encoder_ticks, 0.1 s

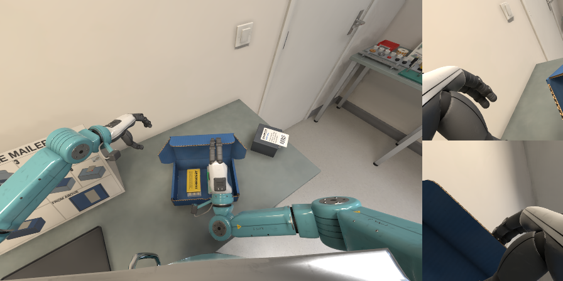R joints 33 15 -97 81 -86 -98 114, 436 -39 220, 99 -3 -16, 16 -1 99, 65, tips 15 6 125, 21 85 126, 4 88 125. L joints 20 43 -28 108 42 -42 21, 513 199 224, 25 -33 -91, -90 26 -34, 65, tips 15 -7 124, 21 -86 125, 4 -87 125. Torso joints 424. Base. Head -4 52. Camera 110 -4 694, 61 -4 -79, -7 -100 0
2428,2215,939,2971,1073,936,3339,65,15,6,125,21,85,126,4,88,125,2277,2540,1732,3279,2528,1573,2290,65,15,-7,124,21,-86,125,4,-87,125,424,0,0,2048,2002,2640

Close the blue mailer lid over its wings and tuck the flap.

2396,2340,967,3208,1168,952,3228,64,15,7,125,21,84,126,4,87,125,2274,2539,1732,3281,2524,1573,2292,65,15,-6,124,21,-87,125,4,-87,125,425,0,0,2048,2004,2641
